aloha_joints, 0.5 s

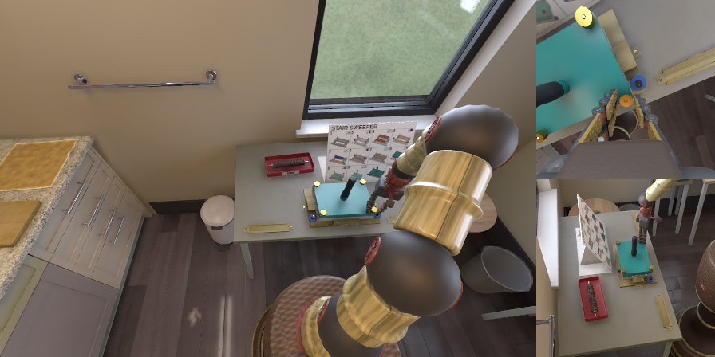R joints 49 18 38 91 0 33 -14, 389 -404 98, 0 0 -100, -57 -82 0, 33. Torso joints 267. Base. Camera 48 166 951, 58 -16 -80, -27 -96 0
[0.848, 0.311, 0.665, 1.593, 0.006, 0.568, -0.244, 0.25, 0.267, 0.000, 0.000, 0.000]

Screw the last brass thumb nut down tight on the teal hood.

[0.846, 0.316, 0.663, 1.587, 0.002, 0.578, -1.343, 0.25, 0.267, 0.000, 0.000, 0.000]
